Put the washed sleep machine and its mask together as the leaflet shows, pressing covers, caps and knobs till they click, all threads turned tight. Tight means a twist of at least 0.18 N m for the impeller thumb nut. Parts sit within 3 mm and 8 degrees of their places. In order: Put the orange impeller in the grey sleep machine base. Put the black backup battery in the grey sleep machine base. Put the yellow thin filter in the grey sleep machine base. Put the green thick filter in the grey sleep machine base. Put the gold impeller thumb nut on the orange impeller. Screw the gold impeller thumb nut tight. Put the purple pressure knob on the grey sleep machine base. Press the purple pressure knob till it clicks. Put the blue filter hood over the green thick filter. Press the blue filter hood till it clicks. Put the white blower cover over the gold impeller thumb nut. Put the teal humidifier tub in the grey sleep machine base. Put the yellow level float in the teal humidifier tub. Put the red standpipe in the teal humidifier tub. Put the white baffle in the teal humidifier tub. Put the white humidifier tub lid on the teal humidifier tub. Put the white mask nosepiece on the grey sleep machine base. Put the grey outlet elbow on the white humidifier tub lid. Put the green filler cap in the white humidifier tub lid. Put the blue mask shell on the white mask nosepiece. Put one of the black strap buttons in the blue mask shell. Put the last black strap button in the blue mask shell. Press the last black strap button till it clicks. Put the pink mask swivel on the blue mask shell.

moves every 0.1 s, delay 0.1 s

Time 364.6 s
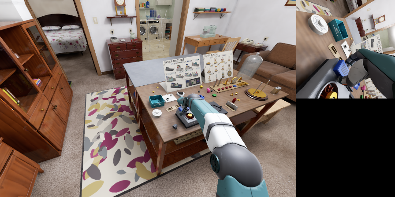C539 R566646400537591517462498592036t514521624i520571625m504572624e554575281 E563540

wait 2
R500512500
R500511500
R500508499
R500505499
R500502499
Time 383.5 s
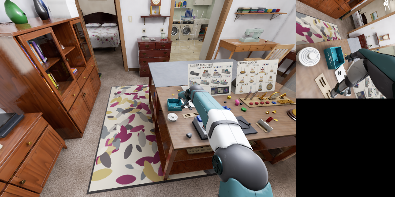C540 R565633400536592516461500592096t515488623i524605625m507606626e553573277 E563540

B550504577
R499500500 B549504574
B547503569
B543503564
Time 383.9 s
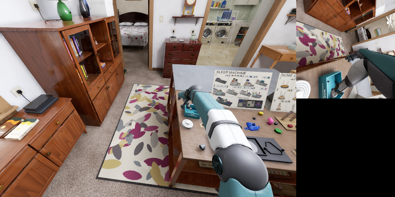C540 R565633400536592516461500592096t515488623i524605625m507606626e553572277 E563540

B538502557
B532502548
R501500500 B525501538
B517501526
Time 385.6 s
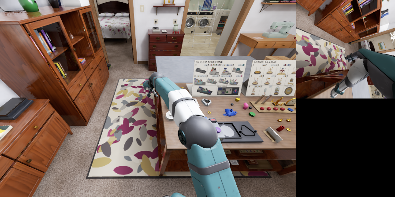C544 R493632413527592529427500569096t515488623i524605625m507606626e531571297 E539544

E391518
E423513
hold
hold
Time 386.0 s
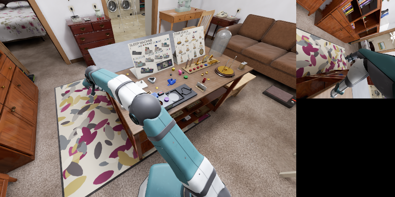C548 R408630388510592539403500525096t515488623i524605625m507606626e497570304 E510549

hold
hold
hold
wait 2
R507502501498503501500t500515502i500489501m500489500
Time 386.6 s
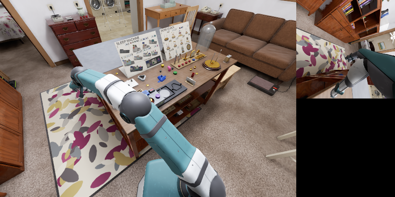C549 R398630381507592539402500519096t515488623i524605625m507606626e492570304 E507550

R516504502496507502500t500516502i500488501m500488500
R528507503493512505500t500514501i500488500m500489500
R539510503490518507500t500509500i500490500m500488500
R548511504488522508500t500508499i500489500m500488500
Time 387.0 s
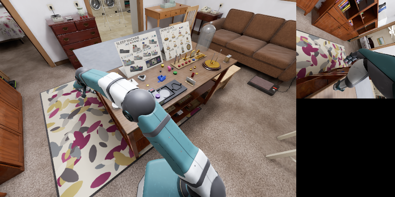C549 R405632382507594533404497529076t515503625i524593626m507595626e496565303 E507550

R552512503487524509500t500509500i500489500m500488500
R553513501487525509500t500510500i500489500m500488500
R553513500487525510500t500510500i500495500m500490500
R552512499488526510500i500495500m500494500
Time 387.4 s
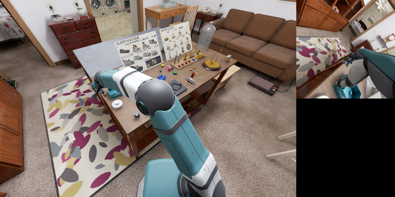C549 R426638382502599513421493561051t515513625i524579626m506580626e507555301 E507550

R550512498488525510500t500503500i500496500m500497500
R545511497489523509500t500501499m500498499
R539510497491520508500t501509498i499494499m500494498
R529507498493515506500t500501500i500499500m500499500
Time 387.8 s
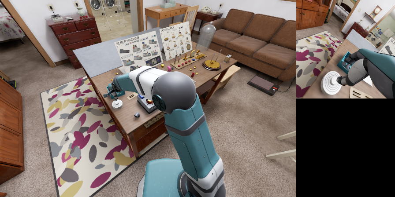C549 R446643380488599498450496586039t515520625i524573626m506573625e517547298 E507550

R519504499495510503500i500501500m500501501
R510502500498505501500m500503501
Rt500498500
R501500501500500500500
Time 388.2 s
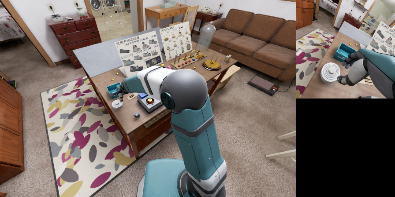C549 R454645379481598493465500594036t515522624i524573626m506572625e521545297 E507550

hold
hold
R501499500
hold
hold
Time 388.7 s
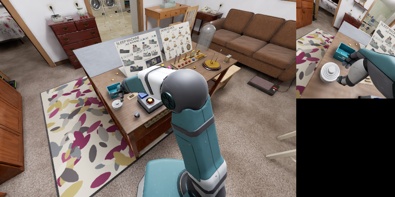C549 R455645379481598493465500594038t515521624i524573626m506573625e521545297 E507550

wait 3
R496502499500499500500
R492503498
R488506497500498500500
R485509495500497500500
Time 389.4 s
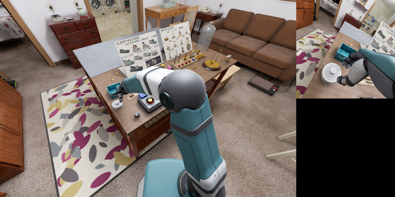C549 R453646379481598493464500593038t515521624i524573626m506573625e520546298 E507550

R485512495500497500500
R488512496500498500500
R493512497
R497511498
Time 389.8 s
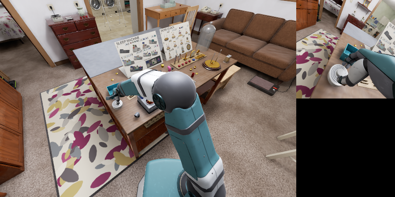C549 R447651377482598492460500592038t515521624i524573626m506573625e516548300 E507550

R499508499
R500506499
hold
hold
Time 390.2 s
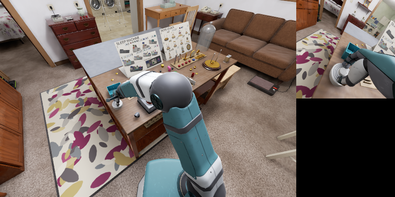C549 R446654377481598492460500592037t515521624i524573626m507573625e515550301 E507550

hold
Rt500505500i500494500m500496501
hold
Rt500505500i500494500m500495500
Rt500504500i500494500m500495500
Rt500504500i500494500m500495500
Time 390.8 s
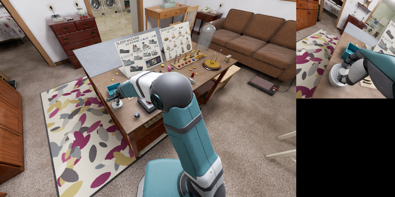C549 R447654377481598492460499592029t515525624i524567626m507570625e515550301 E507550

Rt500499500i500494500
Ri500494500m500495500
Ri500494500m499495500
Ri500499499m499495500
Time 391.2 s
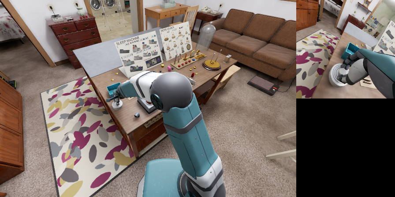C549 R447654377481598492460500592023t515525624i524561626m507566625e515550301 E507550

Rm500495500
hold
Rm500495500
Ri500501500m500495500
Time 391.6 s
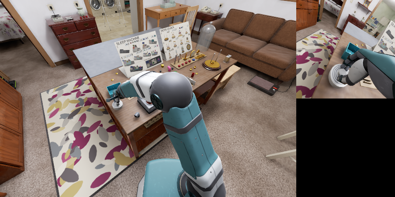C549 R447654377481598492460500592022t515523625i524559625m507561625e515550301 E507550

hold
Rt501509499i499498500m500498499
Rt502523494i498492497m499493496
Rt503535487i497486494m499487493
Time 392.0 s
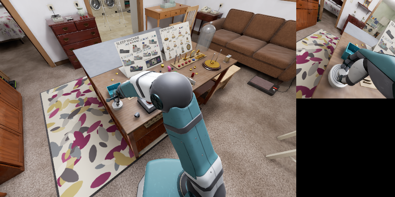C549 R447654377481598492460500592021t515523625i524560625m507558625e515550301 E507550

R500502500500500500500t503536485i498485493m498484492
Ri498484494m498483492
hold
hold
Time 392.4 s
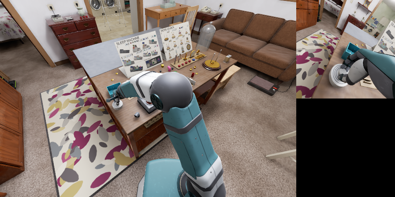C549 R447654377481598493460499592015t514528624i524557624m504559625e515550301 E507550

R500500500
R501496500
R504489499
R509482498500501500500m503482490
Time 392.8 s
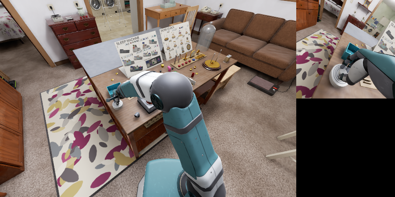C549 R447653377481598492460500592014t514529624i524557625m502558625e515549300 E507550

R519475497500502500500
R528470496500504500500
R536467494500505500500
R541467492499506500500t503533487i495484493
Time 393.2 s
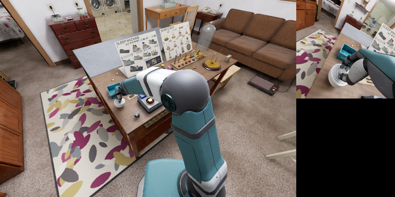C549 R454643375481598493463499593015t515529624i525557625m506559626e522543294 E507550

R542468490499506499500
R542469489500506499500
R543473491500506499500
R544479494500507499500
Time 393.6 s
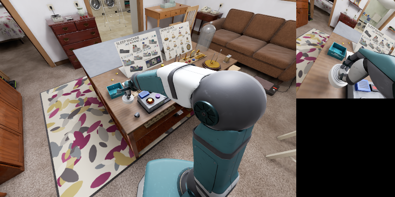C549 R471629371480598495472499596015t514528624i523558625m506559626e534536282 E507550

R546490499499509500500
R547500504499510500500
R545508507500509499500
R541512508500509499500
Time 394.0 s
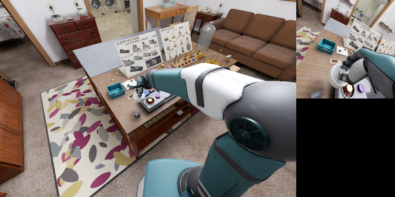C549 R490624370479598497484500599015t514528624i523558625m506559626e542533273 E507550

R532511507500507500500
R522508505500505499500
R512504503
hold
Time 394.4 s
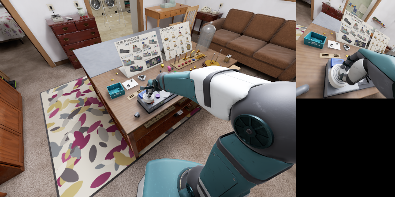C549 R503628372479598499494499600015t514528624i523558625m506559626e543533272 E507550

hold
hold
hold
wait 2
R500500501
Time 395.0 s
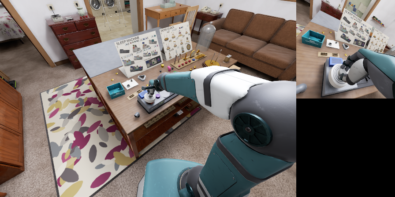C549 R504629373480598499494500600015t514528624i523558625m506559626e543533273 E507550

hold
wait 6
Rt505533486
R500501500501499500500
R500503499502497499500
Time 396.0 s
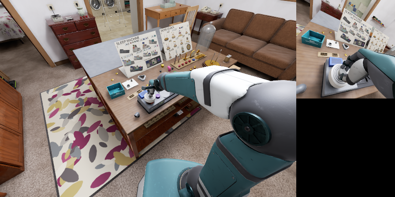C549 R504629373480598499494500600015t514528624i523558625m506559626e543533273 E507550

R500505499503495497500
R500508500504494497500
R500509500504495497500
R500510500503497498500
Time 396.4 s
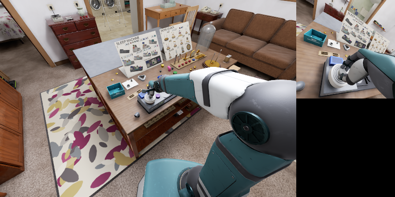C549 R504631373484599503488495599015t515528624i523558625m506559626e543533274 E507550

R500509499
R500508500
R500507500500500500500
R500506500
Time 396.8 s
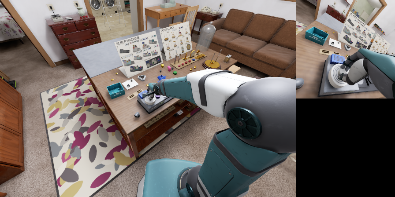C549 R504635373485599505485493599015t515528624i523558625m506559626e542533276 E507550

R500505500
R500503500
hold
R500503500
